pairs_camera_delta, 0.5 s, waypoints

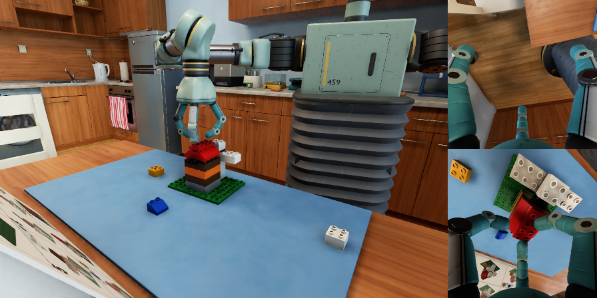R -63 -23 604, -1 95 31, 83 18 -52, 39, tips 0 -29 132, 24 14 132, -24 14 132. L 526 -49 288, 0 95 31, -94 -11 32, 142, tips 0 82 147, 71 -41 147, -71 -41 147. Base. Camera 1050, 0 -95 -31

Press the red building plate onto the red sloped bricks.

R: position x=-1 y=+11 z=+4 rotation rx=-0.1 ry=-0.1 rz=+0.0 grip=+1 thumb thumb_x=+0 thumb_y=+0 thumb_z=+0 index index_x=+1 index_y=+1 index_z=+1 middle middle_x=-1 middle_y=+1 middle_z=+1 | L: position x=+0 y=+1 z=+0 | base forward=+0 left=+0 turn_left=+0.1
